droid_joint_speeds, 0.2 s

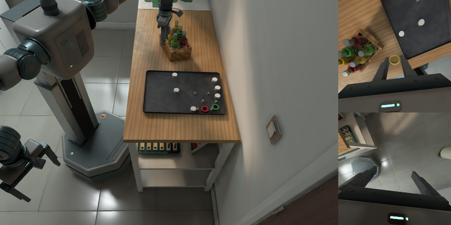R joints 5 102 6 113 105 -95 24, 414 -551 1151, 0 0 -100, 0 -100 0, 128. L joints 93 83 -82 134 -82 97 62, 388 419 1077, 0 -1 -100, 17 -98 1, 41. Torso joints 761. Base. Camera 903 -629 1941, -24 54 -80, 89 45 4

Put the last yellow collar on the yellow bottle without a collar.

[-0.01, 0.00, 0.00, 0.00, 0.00, 0.00, 0.00, 0.00, 0.08, 0.38, 0.20, -0.31, 0.12, 0.29, -0.67, 0.76, 0.000, 0.000, 0.000, 0.00]
